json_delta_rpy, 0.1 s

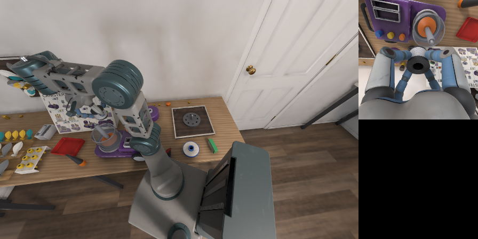R 497 -138 339, 10 -18 -98, 96 -25 14, 51, tips 0 -35 157, 35 0 158, 0 35 157, -36 0 157. Base. Head -69 52. Camera -33 93 781, 22 -57 -79, -93 -36 0

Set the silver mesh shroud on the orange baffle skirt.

{"arm": {"position": {"x": 6.0, "y": 12.0, "z": -0.8}, "grip": 0.23}}
